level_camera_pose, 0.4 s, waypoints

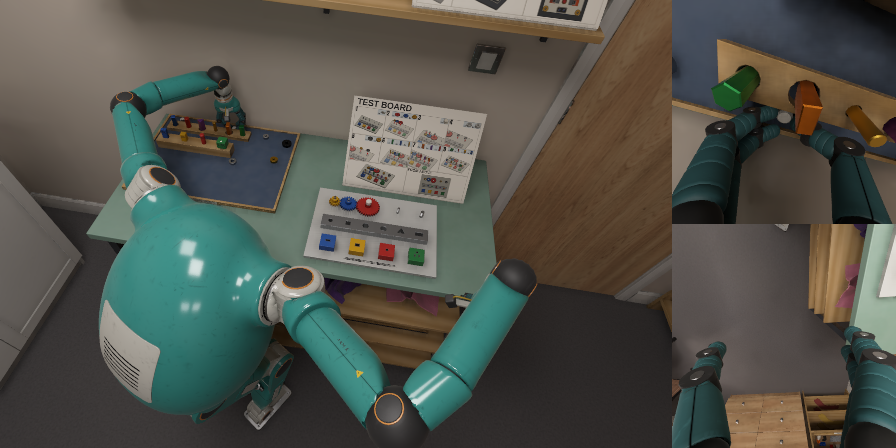R 330 811 325, 0 100 0, 17 0 99, 126, tips 0 -75 146, 12 74 147, -12 74 147. L -334 996 1195, 4 98 18, -99 6 -9, 11, tips 0 15 145, 12 -14 147, -12 -11 145. Base. Camera 1824, 4 80 60, 100 -5 0
R583703331500600500517500599126t500500500i500500500m500500500 L416749549504598518401506491011t500500500i500500500m500500500 B500500500

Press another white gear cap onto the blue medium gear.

L420749551506598518400506501000t500496499i500503499m500501500
